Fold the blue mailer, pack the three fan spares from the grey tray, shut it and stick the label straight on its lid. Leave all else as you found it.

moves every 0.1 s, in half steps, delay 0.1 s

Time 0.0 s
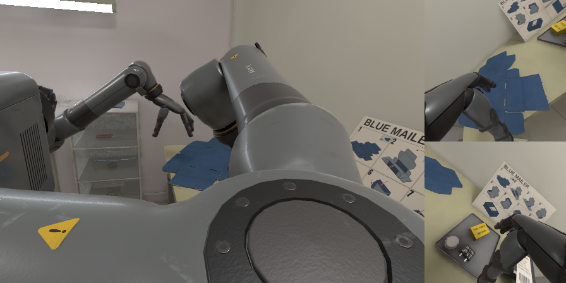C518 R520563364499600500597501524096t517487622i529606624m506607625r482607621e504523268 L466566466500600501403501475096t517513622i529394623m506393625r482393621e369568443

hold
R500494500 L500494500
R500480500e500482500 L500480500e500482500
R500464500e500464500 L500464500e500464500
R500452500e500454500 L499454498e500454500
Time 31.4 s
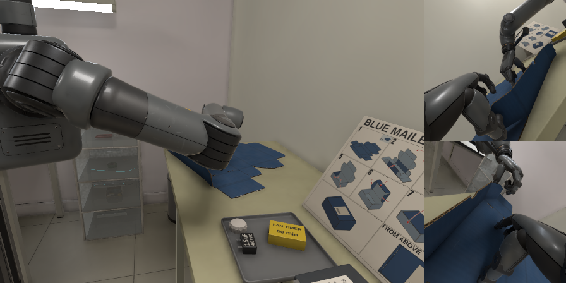C518 R500599483507600506451498587072t517487622i529605624m506544575r487540567e499542374 L469588511556582493419557513029t518485608i527423609m506456575r487460567e339539510

L546500485498534501500t499499500
Rt503512504 L539498475498534501500
L533498467500534500500t500499500
L523498460500534500500
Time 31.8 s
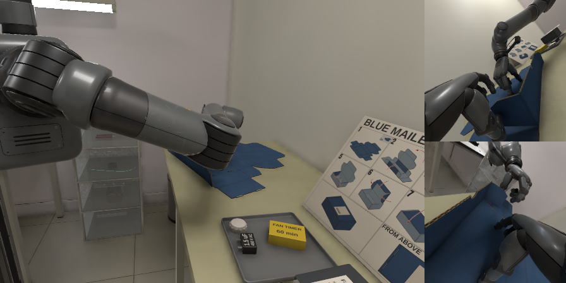C518 R500599483507600506451498587072t517487622i529605624m506544575r487540567e499542374 L477587507553582478425557533029t517485608i527423609m506456575r487460567e354533518

L516496455499532503500
L506498453499530503500
L499500452500530500500
L490504451500530500500t501500500
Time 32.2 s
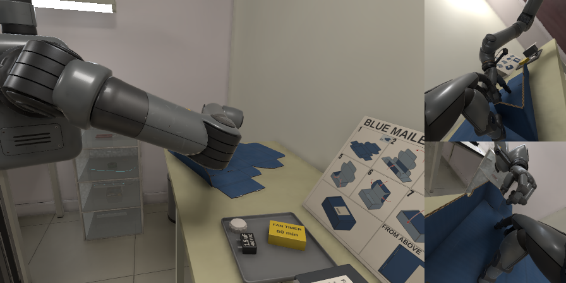C518 R500599483507600506451498587071t517487622i529605624m506544575r487540567e499542374 L480586497545583467434556550029t517484608i527423609m506456575r487460567e363531521

L485506454498528501500
L481508460498526501500
L480510467498522501500
L483510477498512501500t501501500
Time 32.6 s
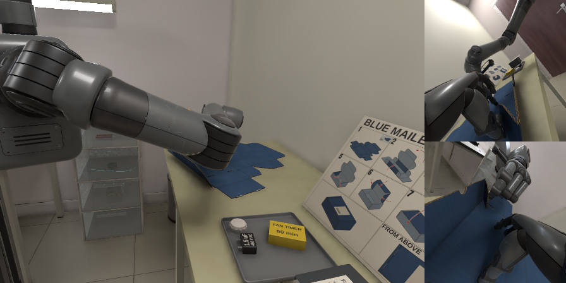C518 R500599483507600506451498587071t517487622i529605624m506544575r487540567e499542374 L476587486537583458446556563029t517484608i527423609m506456575r487460567e367531521

L489506492
L512500530501498502500
Rt503511503 L532496567501492502500
L531496585501490502500
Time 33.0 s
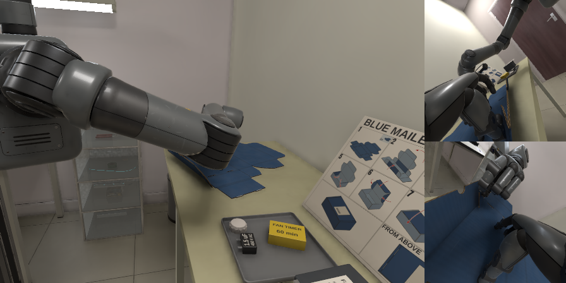C518 R500599483507600506451499587071t517487622i529605624m506544575r487540567e499542374 L474587485535583456449556565029t518485608i527423609m506456575r487460567e367531522

L517496587502490504500
L496498590504492505500t499500500
L481500591507496506500
L477502591507496506500
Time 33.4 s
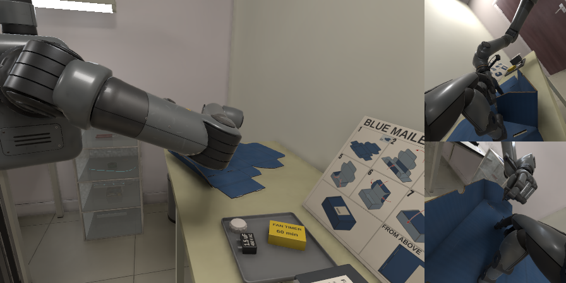C518 R500599483507600506451498587071t517487622i529605624m506544575r487540567e499542374 L477586504536584460444554563029t518485608i527423609m506456575r487460567e370530522

L484504587508496507500
L518512576510492513500
L555520565515488517500
L576524557518488520500
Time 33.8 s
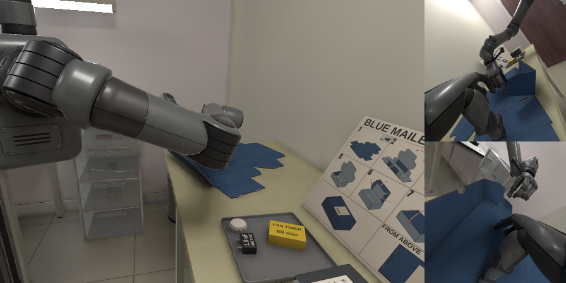C518 R500599483507600506451499587071t517487622i529605624m506544575r487540567e499542374 L474586522532589467438546564029t517485608i527423609m506456575r487460567e373528523

L578524558518488520500
L571526552518486520500
L565532544519486522500
L554540530520490524500
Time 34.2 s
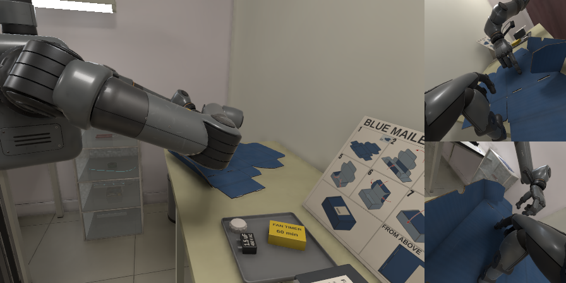C518 R500599483507600506451499587071t517487622i529605624m506544575r487540567e499542374 L489591535521596481427528562029t517485608i527423609m506456575r487460567e392530520

L541542516519492522500
L523530507513494514500
Rt502510503
hold
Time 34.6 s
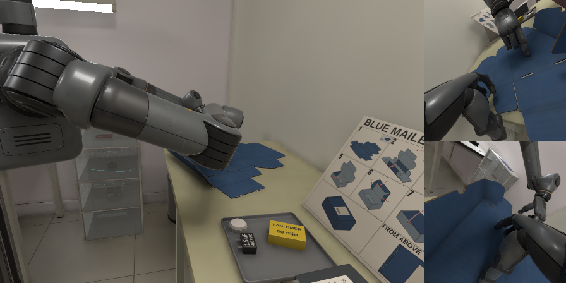C518 R500599483507600506451499587071t517487622i529605624m506544575r487540567e499542374 L497598539508600494420510559029t517485608i527423609m506456575r487460567e406531515

Rt502509502 L504504503
hold
hold
hold
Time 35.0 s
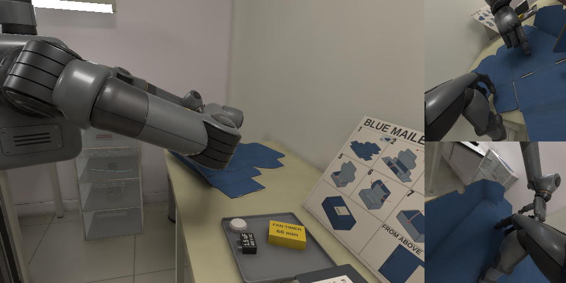C518 R500599483507600506451498587071t517487622i529605624m506544575r487540567e499542374 L497598539508600495420509559029t517485608i527423609m506456575r487460567e406531515

Rt502509502
hold
L502506504
Rt502508502
hold
Rt502507502
hold
Rt502507502
Rt502507502
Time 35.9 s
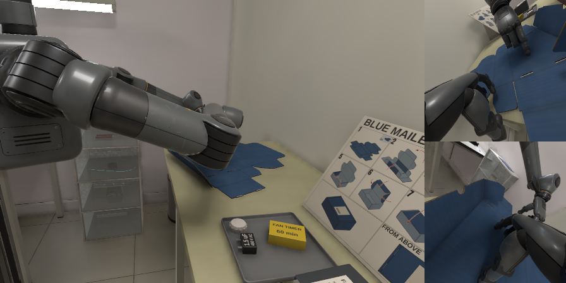C518 R500599483507600506451498587071t517487622i529605624m506544575r487540567e499542374 L497599539508600495420509559029t517485608i527423609m506456575r487460567e406531515

hold
Rt503507502
hold
Rt502506501
hold
hold
Rt502505501
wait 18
L504514500
L506522499
L508520498
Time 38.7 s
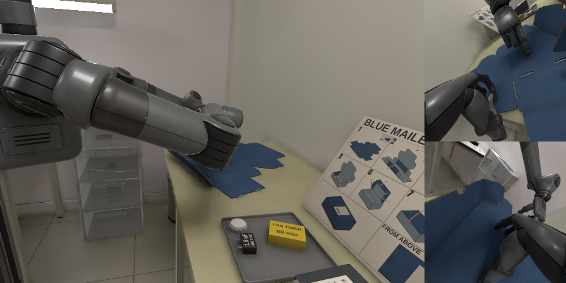C518 R500599483507600505451499587071t517487621i529605624m506544575r487540567e499542374 L497599539508600495420509559029t517485608i527423609m506456575r487460567e407531514

L508514498
L508512494
L511512490
L511506490t501499500
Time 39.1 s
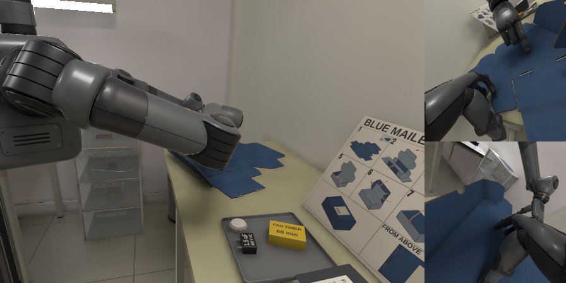C518 R500599483507600505451499587071t517487621i529605624m506544575r487540567e499542374 L498601538508600495420509559029t517485608i527423609m506456575r487460567e408532513

R501532493 L508500494
L507484497496500495500
L508468494492500488500
L513456485489500485500
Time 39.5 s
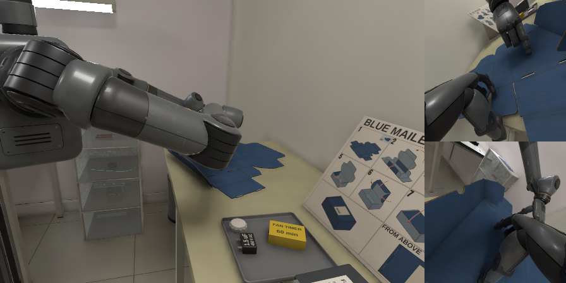C518 R500599483507600505451499587071t517487621i529605624m506544575r487540567e499542374 L499599537509599494420510559030t517486609i527423609m506456575r487460567e407531514

L517452476485500483500
L526454466484502481500
L532464456484502481500
L536482450485500483500t501498499
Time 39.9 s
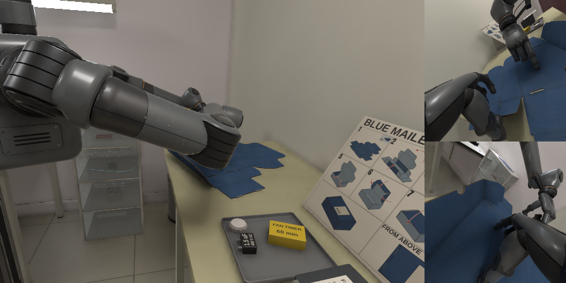C518 R500599483507600506451499587070t518487621i529604624m506544575r487540567e499542374 L501589533521597486422525558030t517486608i527423609m506456575r487460567e401529517

R502534495 L540502444487500486500t501498499
L541512447491500491500
L537518452496500497500
R502534495t501505501 L532528456502500504500
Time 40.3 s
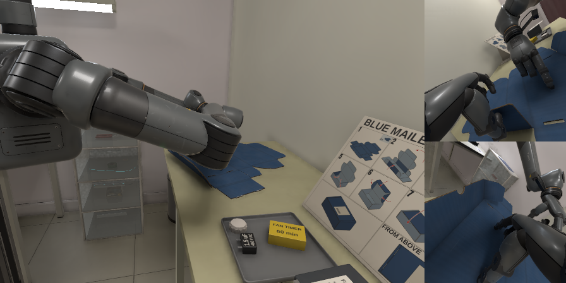C518 R500599483507600505451499587070t518487621i529604624m506544575r487540567e499542374 L509586521530593478426538555028t518483607i527423609m506456575r487460567e401532517

L532534460507500510500t500501500
L528542467511500515500
L522546476512500516500
Rt500505501 L515534489t500501500
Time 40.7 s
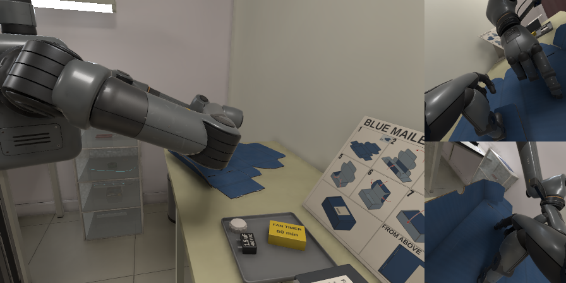C518 R500599483507600505451499587070t518487621i529604624m506544575r487540567e499542374 L515593512524595482424530557028t518484607i527423609m506456575r487460567e407533514

hold
Lt500502500
hold
L504506503501500502500
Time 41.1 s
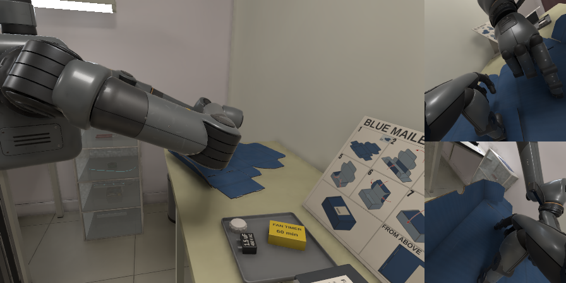C518 R500599483507600505451499587070t518487621i529604624m506544575r487540567e499542374 L516597510521597485422525558028t518484608i527423609m506456575r487460567e410533512

L504506503t499501500
hold
Rt500505501
hold
Rt499505501 L498492514t500495500i499505501
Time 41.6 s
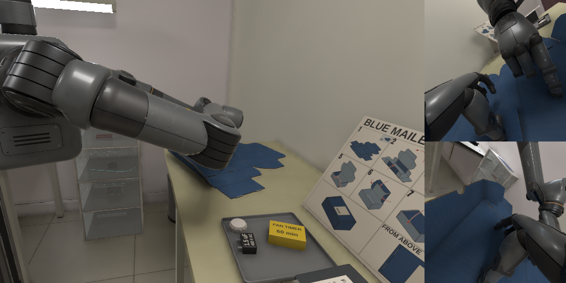C518 R500599483507600505451499587070t518487621i529604624m506544575r487540567e499542374 L516597510520597486422525558029t517485608i527423609m506456575r487460567e410533512

L488472530501500502500
L482466542505500506500
L480480543511500508500t500497500i499505500
R502534495 L479494541514502511500t500497500i499506500
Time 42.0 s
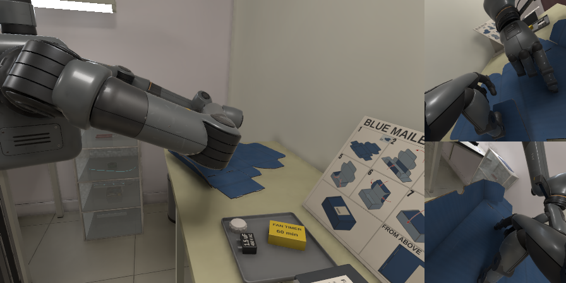C518 R500599483507600505451499587070t517487621i529604624m506544575r487540567e499542374 L513591517518598489422521558022t517481608i526428610m506456575r487460567e408529514

L478502542515504513500
L479504543516502515500t500497500i499506500
L478506542518502514500t500497500i499506500
L485504534513502509500t500497500i499506500
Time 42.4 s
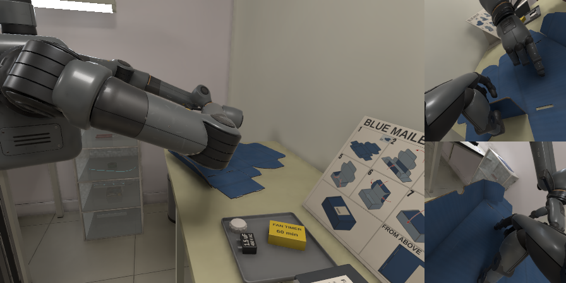C518 R500599483507600505451499587070t517487621i529604624m506544575r487540567e499542374 L507590525508600501421506561015t517477608i526435610m506456575r487460567e407524516

L494504516t500497500i499506500
Lt500496499i499506499
Lt500496499i499506499
Lt500496500i500506500
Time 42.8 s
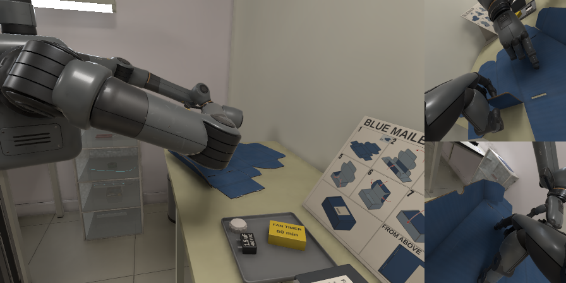C518 R500599483507600505451499587070t517487621i529604624m506544575r487540567e499542374 L505590528506600505422502562007t517473608i525442609m506456575r487460567e407522516

Lt500496500i500505500
Lt500496500i500505500
L504504503501500502500t500496500
Lt500495500
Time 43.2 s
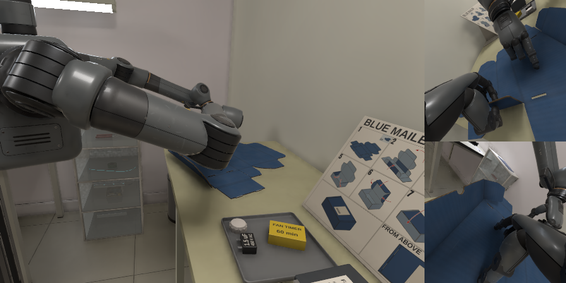C518 R500599483507600505451499587070t517487621i529604624m506544575r487540567e499542374 L505590528506600505422502562000t517468607i524449609m506456575r487460567e407522516

Lt500495500
Lt501496498i500505497
Rt499505501 Lt502489494i499513491m500500497r500500497
Lt503482489i499519485
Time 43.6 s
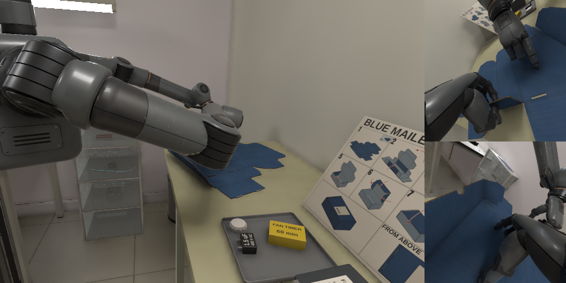C518 R500599483507600505451499587070t517487621i529604624m506544575r487540567e499542374 L505590528505600505422501562000t517465608i524449609m506456575r487460567e407521516

Lt503480488i498520483m500500497r500500497
Lt504479488m500500497r500500497
L497500504502500499500m500500497r500500497
L492496502503500496500i498520483m500500497r500500497
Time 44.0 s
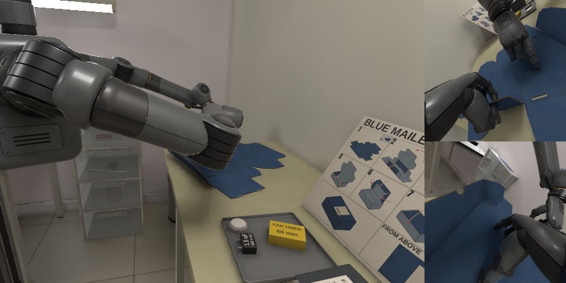C518 R500599483507600505451499587070t517487621i529604624m506544575r487540567e499542374 L505590527506600505422502562000t517464607i524450609m506456571r487460562e407522516

L486492498504500494500m500500497r500500497
L480490492506500493500
L476492487508498489500i498521482m500500497r500499497
L474492483510494489500e445470519
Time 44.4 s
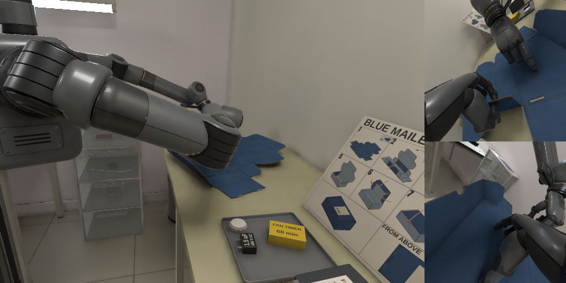C518 R500599483506600505451499587070t516488621i529604624m506544575r487540567e499542374 L502588526512599509422504562000t517463607i524450610m506456567r487460559e401519519

L473494480511490486500m500500497e439468516
Rt500505501 L473498475512488483500m500499498r500499499
L472504473514486482500
L473508471514484482500
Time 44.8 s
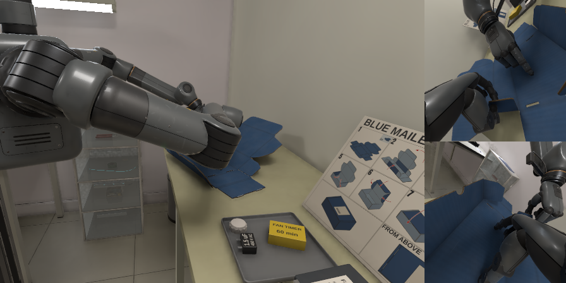C518 R500599483506600505450499587070t516488621i529604624m506544575r487540567e499542374 L497585522523595519418509556000t515463607i524450610m506455564r487458557e388513523

Rt501505501 L476516469513482481500
L482520467513480481500
R506534495 L486524467511482481500
L489524472509482482500e550432480
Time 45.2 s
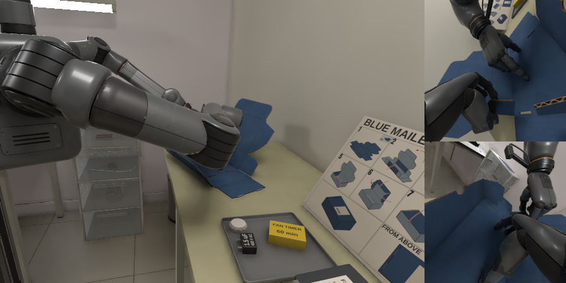C518 R500599483507600505450499587070t516488621i529604624m506544575r487540567e499542374 L493586516534588533413517545000t513462607i524450609m506455564r487458557e383504523

L488526479510482484500
L490528483511484486500e530494493
R506534495t502505501 L490530485509486487500t510482490i499521481r500499500e520518500
L492532488506490490500e511526504
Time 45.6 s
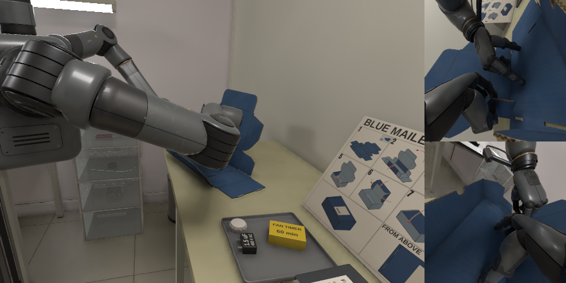C518 R500599483507600505450499587070t516488621i529604624m506544575r487540567e499542374 L491588511541579545410526536000t512462606i524450610m506455564r487458557e391494520

L497532493505494496500e504530505
L501534497e503530505
L503534501e502526504
Rt503504501 L505526506498500501500
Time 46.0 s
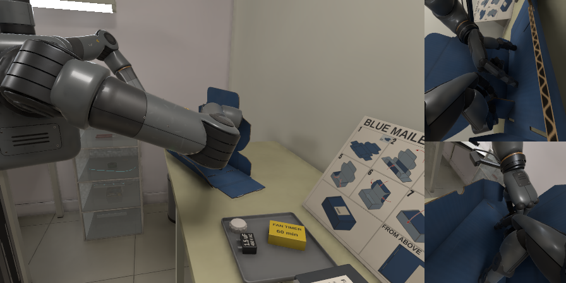C518 R500599483507600505450499587069t516489621i529605624m506544575r487540567e499542374 L490591509542576550410529533000t513463606i524450609m506455564r486457557e392499521

Lt508481490i499520483
L505524506
hold
Rt504504501
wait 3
Rt504504501
R505534496 L504524509
Rt505504501
hold
